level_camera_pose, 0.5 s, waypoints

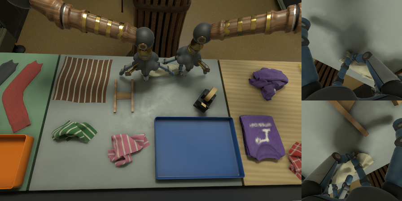R 32 766 459, 9 100 3, 3 -3 100, 0, tips 0 -8 178, 140 0 161, -1 11 179, -140 0 161. L 223 766 494, -8 100 0, -3 0 -100, 0, tips 0 8 177, 140 0 161, -1 -11 179, -140 0 161. Base. Camera 800, 6 93 37, 100 -7 0
R508691365509600503503497600000t500500500i500500500m500500500r500500500 L556692374492600500497500400000t500500500i500500500m500500500r500500500 B500500500

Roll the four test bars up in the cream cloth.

R508688366509600502503498600000t500511493i500500499m501489494r499500500 L556688375492600499497499400000t500489493i501500500m501512494
